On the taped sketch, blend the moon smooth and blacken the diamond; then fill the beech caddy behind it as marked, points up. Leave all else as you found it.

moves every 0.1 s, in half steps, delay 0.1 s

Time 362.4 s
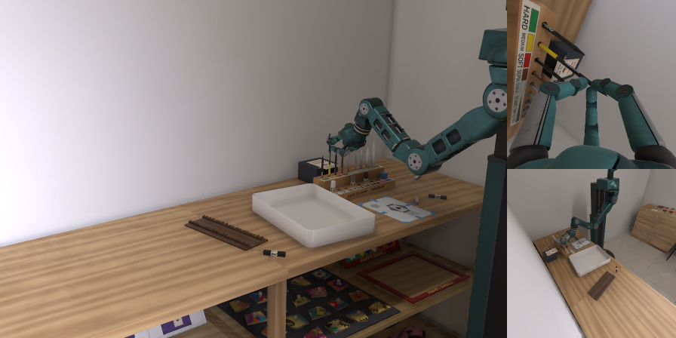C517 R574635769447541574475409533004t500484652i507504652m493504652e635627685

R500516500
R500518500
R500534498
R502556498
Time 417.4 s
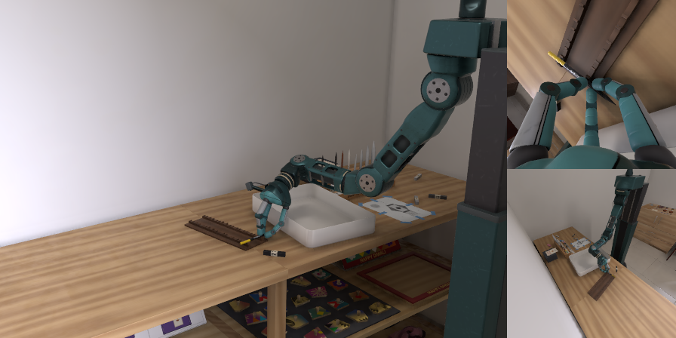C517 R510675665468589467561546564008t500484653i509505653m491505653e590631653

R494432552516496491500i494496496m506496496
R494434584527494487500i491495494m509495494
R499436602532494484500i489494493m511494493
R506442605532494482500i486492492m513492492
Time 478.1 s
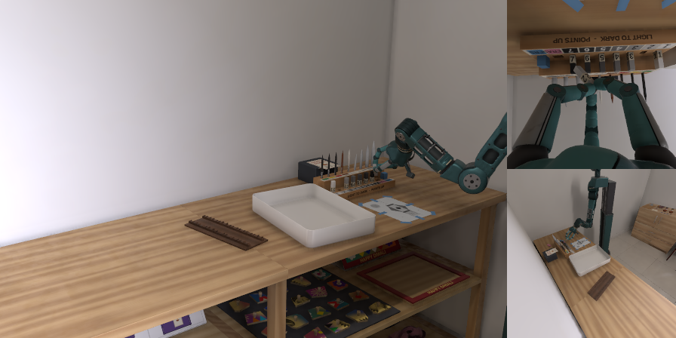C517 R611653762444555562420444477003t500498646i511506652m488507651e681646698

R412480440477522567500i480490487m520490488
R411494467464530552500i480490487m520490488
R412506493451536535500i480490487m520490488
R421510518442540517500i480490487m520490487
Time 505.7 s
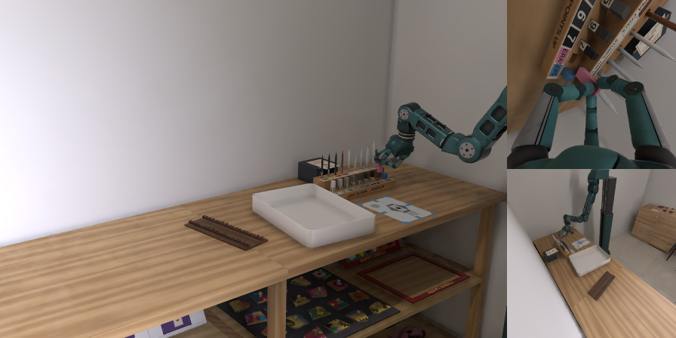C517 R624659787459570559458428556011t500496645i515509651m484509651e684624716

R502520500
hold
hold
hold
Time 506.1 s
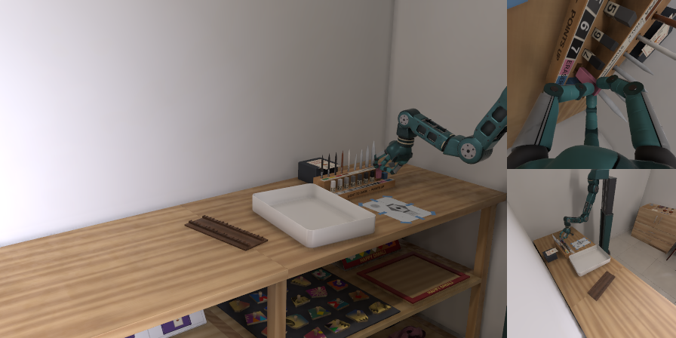C517 R624662787458570558459428557011t500496645i515509651m484509651e685625715

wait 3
R500502500500498500500
R500504502497492504500
R500506502495492503500
R500508502
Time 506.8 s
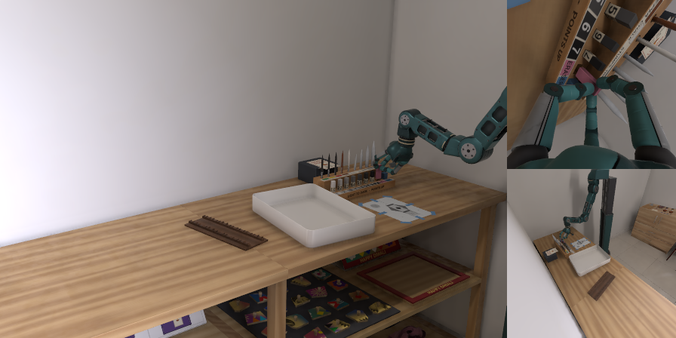C517 R624663787455570555458429556011t500496645i515509651m484509651e685625716

R500510502498498502500
R500510500
R502510500497500504500
R504510501497500507500
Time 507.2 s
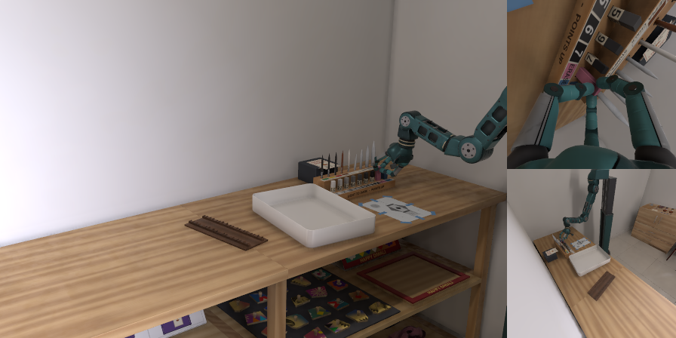C517 R624665787453570554459429557011t500496645i515509651m484509651e686625716

R504510501497500506500
R502512500
R498508502
hold
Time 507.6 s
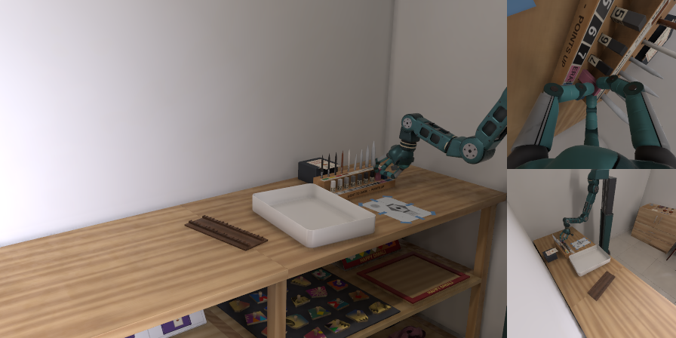C517 R624667787452570553461429558010t500496645i515509651m484509651e687625716

hold
hold
hold
hold
hold
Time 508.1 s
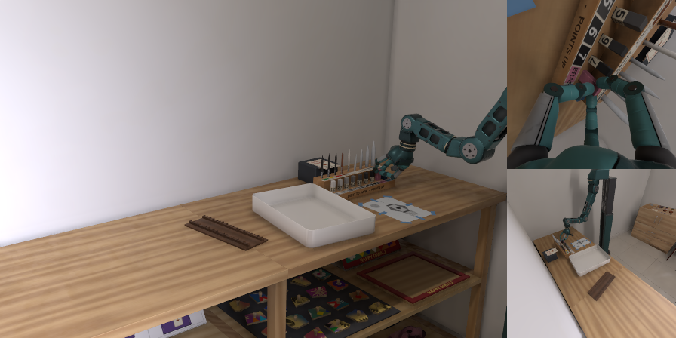C517 R624667787452570553461429558010t500496645i515509651m484509651e687625716

hold
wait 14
Ri504503499m496502499
hold
Rm496502499
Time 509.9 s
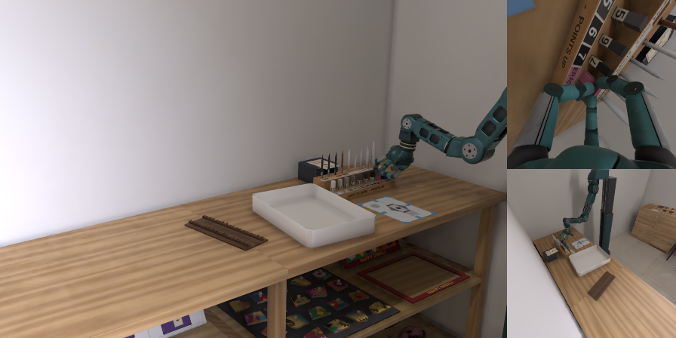C517 R624667787452570553461429558013t500496645i517510651m482510651e687625716

Ri505503499m496503499
Ri503502501m495503501
Ri501501502m497501502
Ri498499502m500500502
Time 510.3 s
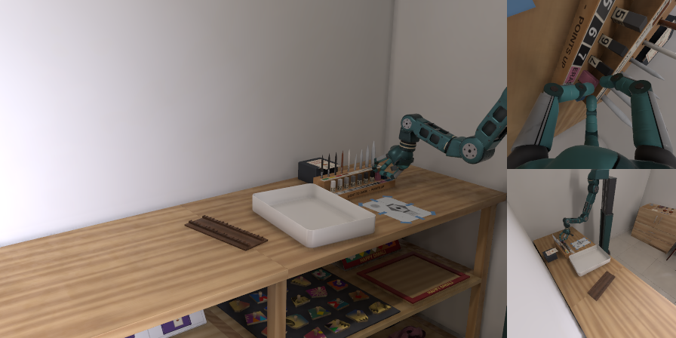C517 R624667787452570553461429558021t500496645i522513650m477513650e687625716

Ri499499501
hold
hold
R505494495
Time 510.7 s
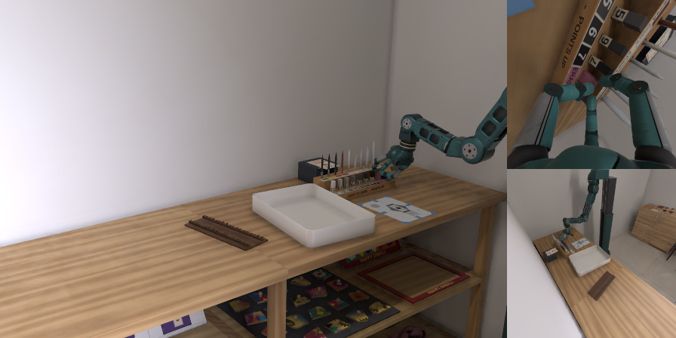C517 R624667787452570553461429558019t500496645i520512652m478513652e687625716

R510486490
R512480488
R510478488
R507488493
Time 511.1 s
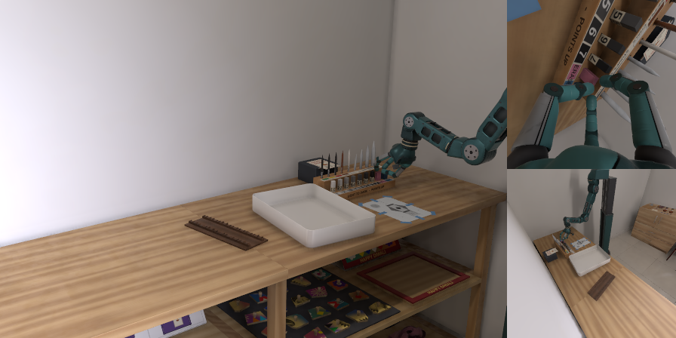C517 R626664785452570553461429558019t500496645i520512652m478513652e688626715

hold
R500500500
hold
R500496498500500502500t500480507i501500501m501499501
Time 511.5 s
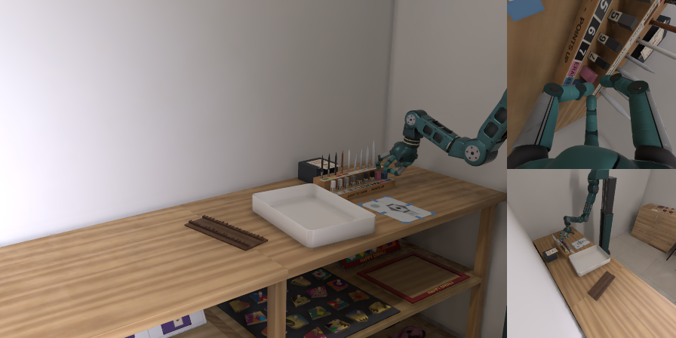C517 R627663784452570553461429558019t500496645i520512652m478513652e688626714

R508474491502500502500t500474507i505503501m496502501
R512446488505500505500m496502500
R502418498512502512500
R491400513519502520500
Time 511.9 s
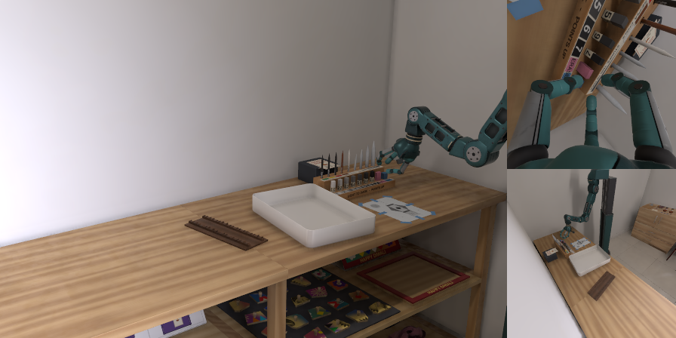C517 R628655783450567555463426556040t500471652i524514653m475514653e690627713

R484390517522502523500
R482390519523502521500
R483400517521502520500
R487416514519502518500
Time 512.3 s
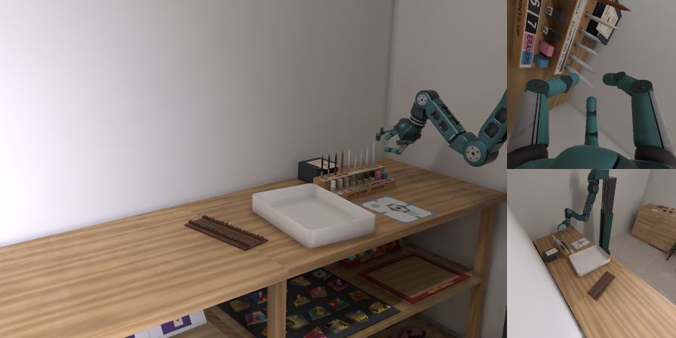C517 R625631787442548565477413543043t500470652i525515653m474515652e688626715

R492436511516502513500
R494452509510500510500
R497474506505500505500
R500492502
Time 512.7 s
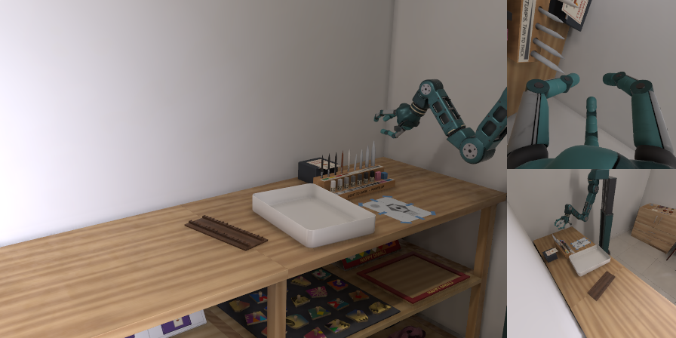C517 R623617789438536570485407535043t500470652i525515653m474515652e687625717

hold
hold
Rt500487501i507504500m491505501
Rt500484502i510506502m490506502
Rt500484502i510506502m490506502
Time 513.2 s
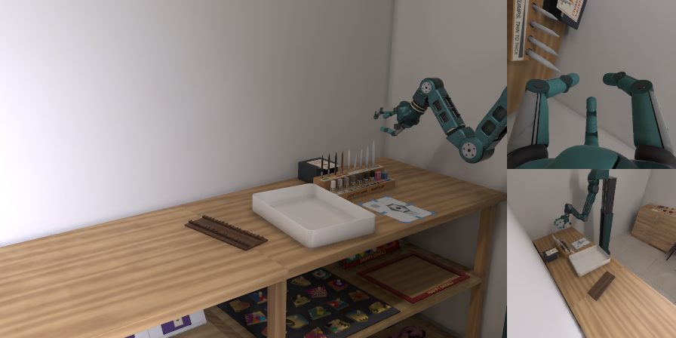C517 R623617789438536570485407535052t500463653i528516653m471517653e687625717

Rt500486500i510506501m490506501
Rt500488499i508505500m491505500
Rt500489499i508504500m492505500
Rt500491499i508504500m492505500
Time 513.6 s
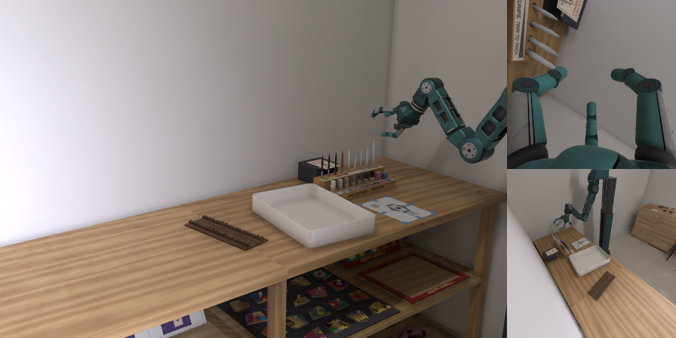C517 R623617789438536570485407535082t500445654i540523654m459524654e687625717

Ri508504499m492505499
Ri507504499m493504499
Ri507504498m494504498
Ri506503499
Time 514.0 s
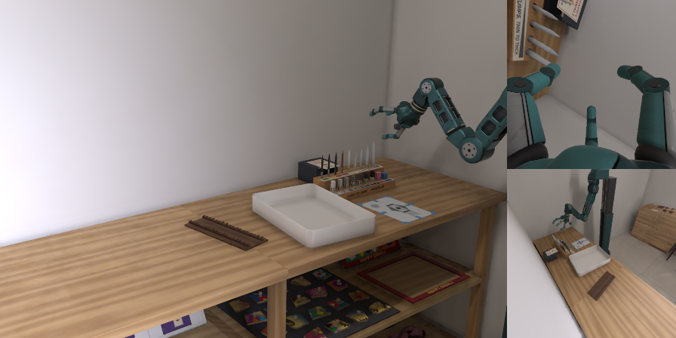C517 R623617789438536570485407535100t500439653i548528654m450529653e687625717

Ri504502499
hold
hold
hold
